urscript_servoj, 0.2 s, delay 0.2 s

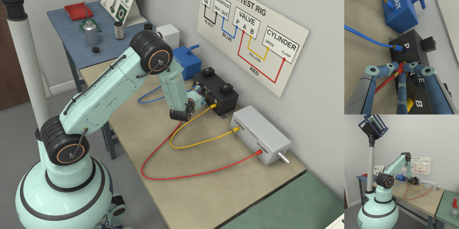R joints -7 42 116 -39 -55 67, 582 204 62, 70 61 -38, 71 -51 49, 13, tips 0 -16 146, 10 6 145, -13 9 146. Torso joints 280. Base. Camera 45 -589 924, 31 61 -73, 90 -43 2
servoj([-0.1181, 0.7262, 2.0216, -0.6792, -0.9581, 1.1759])
rq_move(231)
set_thumb([0.000, -0.016, 0.146])
set_index([0.010, 0.006, 0.145])
set_middle([-0.013, 0.009, 0.146])
set_torso([0.280])
set_base([0.000, 0.000, 0.0000])

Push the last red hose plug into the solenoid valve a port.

servoj([-0.1752, 0.7417, 2.0338, -0.5826, -1.1019, 1.0425])
rq_move(237)
set_thumb([0.000, -0.014, 0.146])
set_index([0.010, 0.007, 0.145])
set_middle([-0.011, 0.006, 0.144])
